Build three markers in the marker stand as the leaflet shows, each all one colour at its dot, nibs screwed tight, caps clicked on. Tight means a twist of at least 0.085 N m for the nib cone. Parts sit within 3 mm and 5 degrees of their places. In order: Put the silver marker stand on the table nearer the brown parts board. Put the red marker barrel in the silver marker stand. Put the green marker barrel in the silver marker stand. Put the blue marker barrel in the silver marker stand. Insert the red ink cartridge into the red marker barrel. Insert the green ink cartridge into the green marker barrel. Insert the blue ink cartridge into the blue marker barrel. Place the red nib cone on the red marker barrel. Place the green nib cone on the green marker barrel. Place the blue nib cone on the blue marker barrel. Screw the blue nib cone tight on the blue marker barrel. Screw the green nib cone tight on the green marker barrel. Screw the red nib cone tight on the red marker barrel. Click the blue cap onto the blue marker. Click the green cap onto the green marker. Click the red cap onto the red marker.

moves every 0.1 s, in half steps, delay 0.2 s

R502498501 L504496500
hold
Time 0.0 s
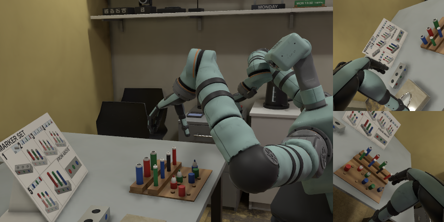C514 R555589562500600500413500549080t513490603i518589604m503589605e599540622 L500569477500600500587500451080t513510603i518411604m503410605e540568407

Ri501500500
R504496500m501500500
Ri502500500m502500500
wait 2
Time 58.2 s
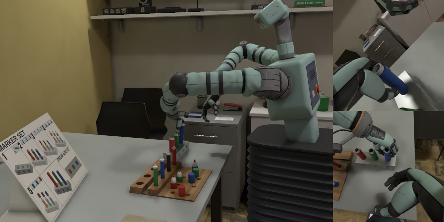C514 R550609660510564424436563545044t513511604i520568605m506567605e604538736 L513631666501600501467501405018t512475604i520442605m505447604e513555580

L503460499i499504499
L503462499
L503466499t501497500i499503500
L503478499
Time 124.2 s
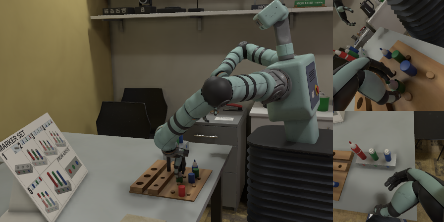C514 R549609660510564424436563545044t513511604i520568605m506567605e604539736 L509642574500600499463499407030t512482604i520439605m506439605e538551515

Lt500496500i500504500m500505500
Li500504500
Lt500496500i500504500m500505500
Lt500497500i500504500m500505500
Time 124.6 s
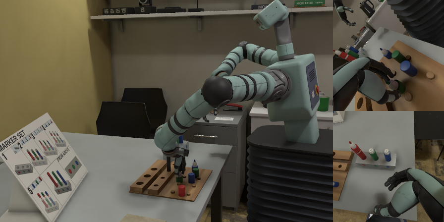C514 R549609660510564424437563545044t513511604i520568605m506567605e604539736 L509642574500600499463499407024t512479604i520442605m506443605e538551515

Lt500497500i500504500m500505500
Lt500497500i500504500m500505500
Lt500497500i500505500m500505500
Lt500497500i500505500m500505500
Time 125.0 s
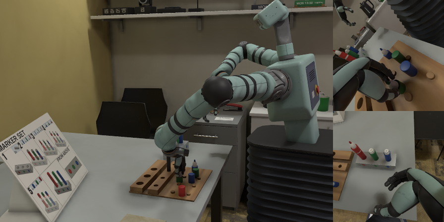C514 R550609660510564424436563545044t513511604i520568605m506567605e604539736 L509642574500600499463499407016t512476604i520446605m506449605e538551515

Lt500501500i500505500m499500500
Li500505500m500499500
Lt500497499i500501499m500502499
Lt501491498i499501499m500505498
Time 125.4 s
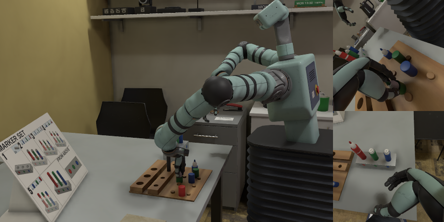C514 R550609660510564424436563545044t513511604i520568605m506567605e604539736 L509642574500600499463499407014t512477605i520451606m505450606e538551515

Lt501493499i499500499m500504499
Lm500502499
Li500502499
L502496501m500503499
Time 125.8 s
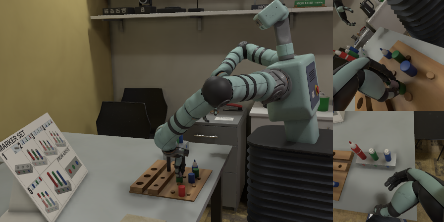C514 R549609660510564424436563545044t513511604i520568605m506567605e604539736 L509642574500600499463499407012t513476604i520450605m506451605e538551515

L502492501
L502472501
L504450502
L503426506
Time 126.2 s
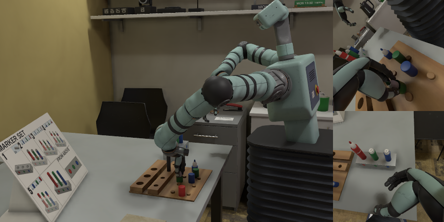C514 R549609660510564424437563545044t513511604i520568605m506567605e604539736 L509640574500600499463499407012t513476604i520450605m506451605e538549515

L503410515t500494499
L502404533t500493498i499503499m499504498
L502404551
L501414569500498500500e486488513
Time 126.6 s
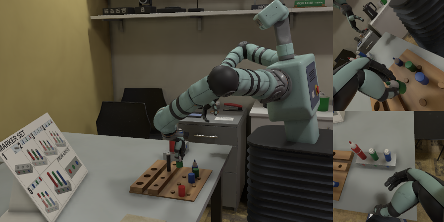C514 R550609660510564424436563545044t513511604i520568605m506567605e604539736 L509624577500600499463499407012t513475605i521450605m506451605e542543514

L499428581e472496521
L500440591
L503452599503498499500
L501462603
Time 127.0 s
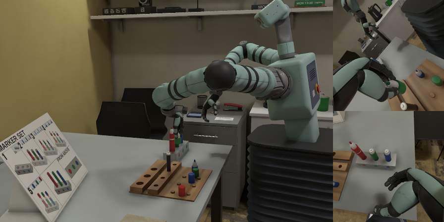C514 R550609660510564424437563545044t513511604i520568605m506567605e604538736 L508605596500600498464498407011t513475604i520450605m505452605e537540518

L502472606
L502482608
L502492608502498501500
L502502608
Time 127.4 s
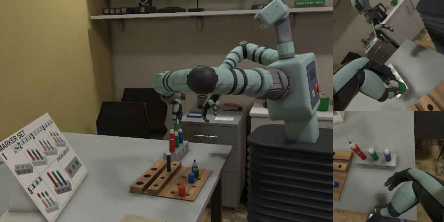C514 R549609660510564424437563545044t513511604i520568605m506567605e604538736 L508599619500600499465499406011t513475604i520450605m505452605e525545532

L502514608502498501500
L501530603
L500544591502498501500
L502552563
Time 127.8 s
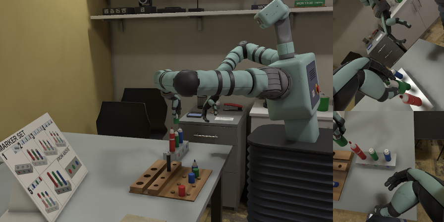C514 R550609660510564424437563545044t513511604i520568605m506567605e604538736 L508603643501600499466499406011t513475604i520450605m505452605e515551552

L503550531
L503530511
L502510501
hold
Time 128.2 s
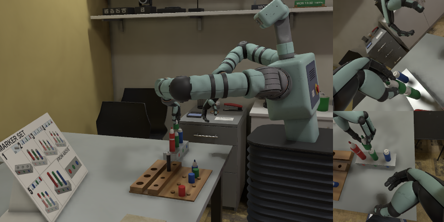C514 R550609660510564424437563545044t513511604i520568605m506567605e604538736 L508613653501600499467500406011t513475604i520450605m505452605e513557561

hold
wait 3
L504498497
hold
hold
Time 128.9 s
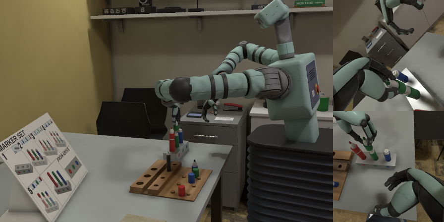C514 R550609660510564424436563545044t513511604i520568605m506567605e604538736 L508613653500600500467500406011t513475604i520450605m505452605e514557561

L501496498
hold
L502498501499500502500
L504502502500500504500
L504504502502500505500
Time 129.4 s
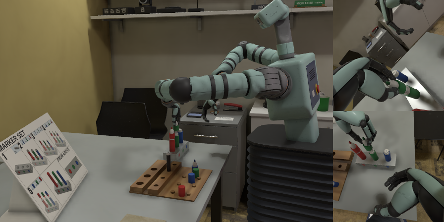C514 R550609660510564424436563545044t513511604i520568605m506567605e604538736 L508613652500600499467499406011t513475604i520450605m505452605e514557561

hold
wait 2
L503498499
L503500499
L503508499
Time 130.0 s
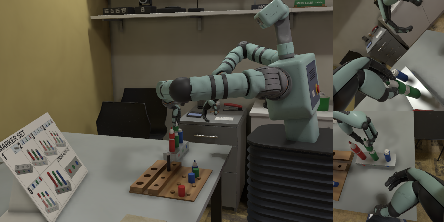C514 R550609660510564424436563545044t513511604i520568605m506567605e604538736 L508614653498600500467499406011t513475604i520450605m505452605e514557561

L503512499
L503510499t499494499
L501508498
L501506498
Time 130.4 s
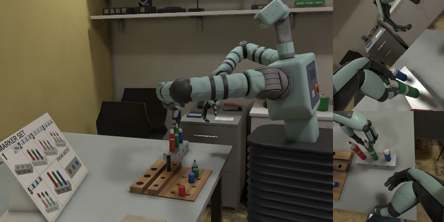C514 R550609660510564424436563545044t513511604i520568605m506567605e604538736 L508617653498600500467499406011t513475604i520450605m505452605e514559561

L502502501
hold
hold
hold
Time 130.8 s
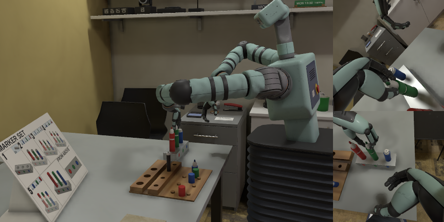C514 R550609660510564424436563545044t513511604i520568605m506567605e604538736 L508618653498600500467499406011t512475605i520451605m505452605e514560561

L503496499t500497499i500501500m500502499
Lt501500500i500501500m500501500
Lt500501500i500499500m500499500
L503492499t500502500i500498500m500498500
L503480499t500502500i500497500m500497500
L503468499t500503500i500497500m500497500
L503462499t500506500i500492500m500490500
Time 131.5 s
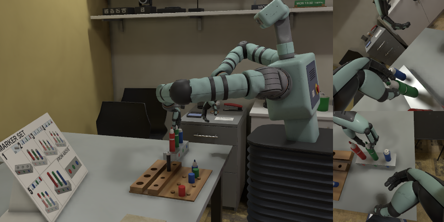C514 R550609660510564424436563545044t513511604i520568605m506567605e604538736 L508616653498600500467499406016t512477605i520449605m505450605e514559561

L504460493t501504500i500492500
L516470459
L529484422499502497500
L533496402
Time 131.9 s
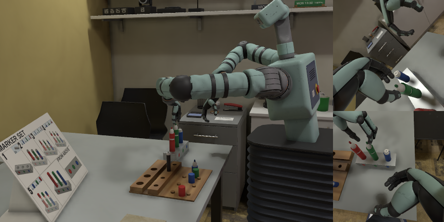C514 R550609660510564424436563545044t513511604i520568605m506567605e604538736 L509609649497600500467499406029t512482605i520441605m505440605e514554556

L534504396e534480409
L534510396498502499500
L534516400499504497500
L533524402
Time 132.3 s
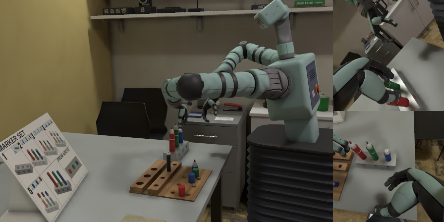C514 R550609660510564424436563545044t513511604i520568605m506567605e604539736 L516610626498600500466500406030t513482605i520440605m505440605e522550536

L533534402496502498500
L531546410496502498500
L528558424499502497500
L519560449
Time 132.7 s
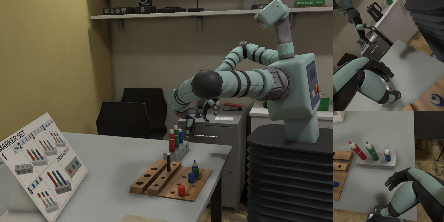C514 R550609660510564424436563545044t513511604i520568605m506567605e604538736 L523618605499600500464500407030t513482605i520440605m505440605e533546520

L510552474498502499500
L505528491
L504506497
hold
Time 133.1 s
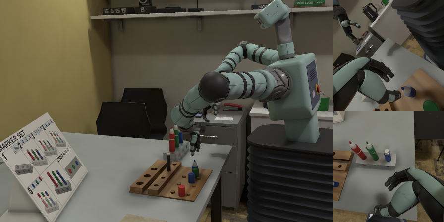C514 R549609660510564424437563545044t513511604i520568605m506567605e604539736 L525629598500600500463500407030t513482605i520440605m505440605e535548518

hold
L502496501
hold
L501496503
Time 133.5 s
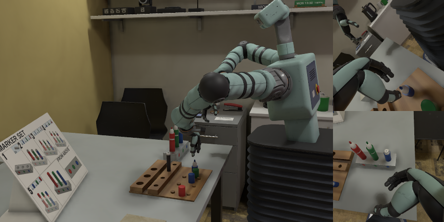C514 R550609660510564424436563545044t513511604i520568605m506567605e604538736 L525629598500600500463500407030t513482605i520440605m505440605e535548518

L501496503
hold
hold
L504522502
L503548504
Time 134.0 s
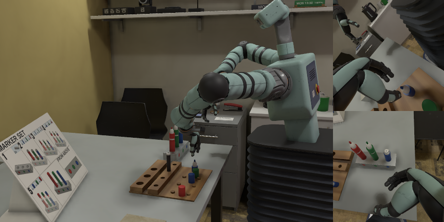C514 R549609660510564424437563545044t513511604i520568605m506567605e604538736 L525629598500600500463500407030t513482605i520440605m505440605e535549518

L503554504
L502548501
L503528499
hold
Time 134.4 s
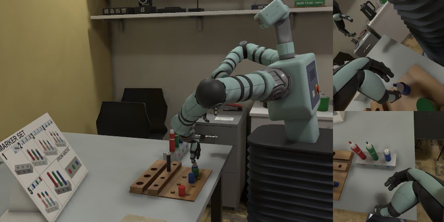C514 R549609660510564424437563545044t513511604i520568605m506567605e604538736 L525640599500600500463500407030t513482605i520440605m505440605e532556521

hold
hold
Lt500496500i500502500m501503500
Lt500494500i500504500m501505500
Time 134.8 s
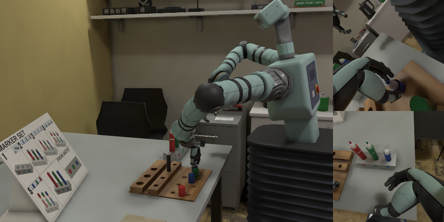C514 R550609660510564424436563545044t513511604i520568605m506567605e604538736 L525642598500600500463500407030t513482605i520440605m505440605e532557521

Lt500494500
Lt500495500i500504500m500505500
Lt500495500i500504500m500505500
Lt500495500i500504500m500505500
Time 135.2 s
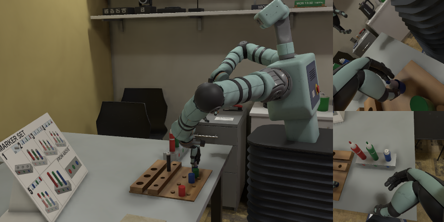C514 R549609660510564424437563545044t513511604i520568605m506567605e604538736 L525642598500600500463500407019t513476605i520444605m506445605e532557521

Lt500497500i500504500
Lt500500499i500504500m500500499
Li500504500
hold
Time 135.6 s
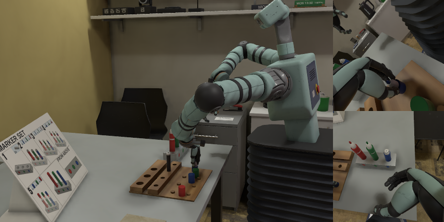C514 R550609660510564424436563545044t513511604i520568605m506567605e604538736 L525642598500600500463500407015t513475605i520448605m506447606e532556521

Lt500493499i499501500m499503500
Lm499504500
hold
Lt501495499i499502499
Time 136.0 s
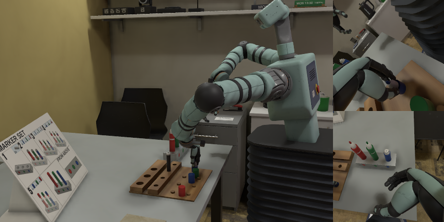C514 R550609660510564424436563545044t513511604i520568605m506567605e604538736 L525642598500600500463500407013t512474604i520448606m505448605e532556521

hold
L502492501m500502499
L502474501t501495499
L504452502i500503499
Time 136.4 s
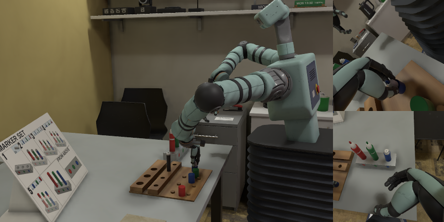C514 R549609660510564424437563545044t513511604i520568605m506567605e604539736 L525642598500600500463500407012t513473605i520448605m505449605e532556521

L503430506
L502414513t501494499
L497408526t501493498m500503499
L494408540t501492498i499504499
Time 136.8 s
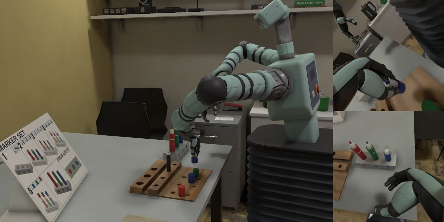C514 R550609660510564424436563545044t513511604i520568605m506567605e604538736 L525627600499600500463499407012t513473605i520448605m505449605e535548519

L492416557500498500500e478486527
L489426569t500493498e465496543
L488438580501498498500m500504498e455506553
L486448588e450510566
